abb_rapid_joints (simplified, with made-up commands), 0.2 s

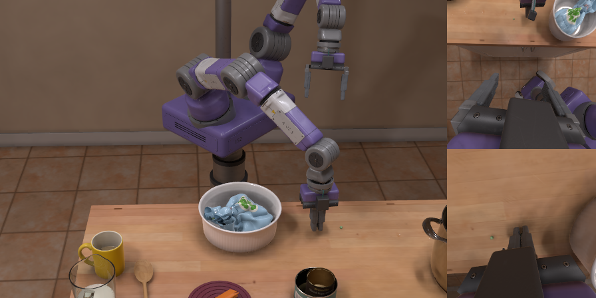R joints 11 54 3 69 -30 55 47, 582 -274 29, 4 -4 -100, -64 -77 0, 7. L joints -17 15 17 110 -17 47 -13, 404 -25 271, 21 -31 -93, -82 -58 0, 94. Torso joints 277. Camera 1342 -1452 1159, -58 61 -54, 73 69 0
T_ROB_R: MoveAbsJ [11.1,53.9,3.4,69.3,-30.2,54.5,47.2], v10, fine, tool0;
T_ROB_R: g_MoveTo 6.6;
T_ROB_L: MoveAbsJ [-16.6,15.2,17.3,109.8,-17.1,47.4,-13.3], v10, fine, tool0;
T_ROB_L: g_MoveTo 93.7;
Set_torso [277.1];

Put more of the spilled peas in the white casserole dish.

T_ROB_R: MoveAbsJ [10.9,49.7,3.8,70.0,-29.2,57.8,45.8], v200, fine, tool0;
T_ROB_R: g_MoveTo 5.9;
